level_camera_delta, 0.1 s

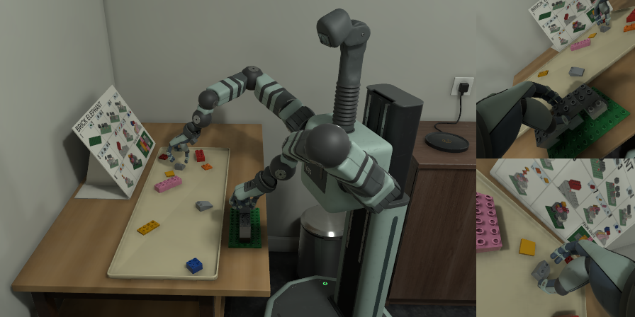R -223 762 1399, 1 100 0, -96 1 29, 42, tips 13 12 104, 20 67 105, 5 67 105, -8 34 55. L 20 719 1035, -1 96 27, 100 2 -2, 26, tips 13 -20 104, 20 -59 105, 6 -59 105, -9 -36 47. Base. Camera 1586, 0 48 88, 100 0 0

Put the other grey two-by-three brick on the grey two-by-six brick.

R500500500500500500499t500500500m500500500r500500500 L502500500500500500485t503473490i498513497m499514495r500500500 B500500500
